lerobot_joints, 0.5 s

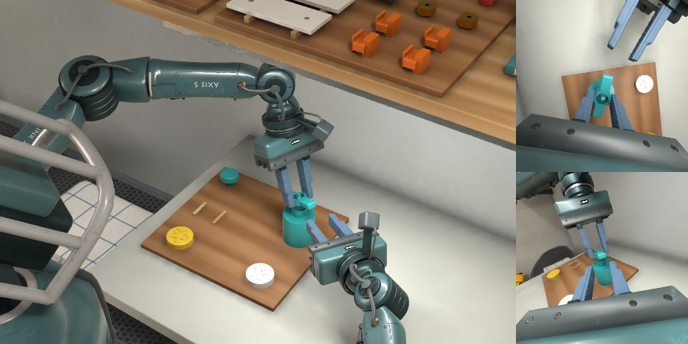R joints 70 41 -72 94 -50 27 -56, 550 -2 111, 29 94 -17, 96 -29 1, 29. L joints 111 22 -108 64 -54 79 -53, 569 86 105, -1 -30 -95, -100 3 0, 29. Torso joints 292. Base. Camera -102 -718 1007, 46 63 -63, 80 -60 -1
{"right_j1.pos": 70.3, "right_j2.pos": 40.7, "right_j3.pos": -71.8, "right_j4.pos": 94.4, "right_j5.pos": -49.8, "right_j6.pos": 27.3, "right_j7.pos": -55.9, "right_grip.pos": 26, "left_j1.pos": 110.7, "left_j2.pos": 21.8, "left_j3.pos": -107.6, "left_j4.pos": 64.4, "left_j5.pos": -54.4, "left_j6.pos": 79.3, "left_j7.pos": -53.4, "left_grip.pos": 26, "t1.pos": 292.4, "forward.pos": 0.0, "left.pos": 0.0, "turn_left.pos": 0.0}

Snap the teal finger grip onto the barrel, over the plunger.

{"right_j1.pos": 70.2, "right_j2.pos": 40.7, "right_j3.pos": -71.8, "right_j4.pos": 94.4, "right_j5.pos": -49.8, "right_j6.pos": 27.3, "right_j7.pos": -56.0, "right_grip.pos": 26, "left_j1.pos": 113.9, "left_j2.pos": 14.4, "left_j3.pos": -113.1, "left_j4.pos": 61.3, "left_j5.pos": -57.6, "left_j6.pos": 83.8, "left_j7.pos": -50.7, "left_grip.pos": 0, "t1.pos": 293.0, "forward.pos": 0.0, "left.pos": 0.0, "turn_left.pos": 0.0}
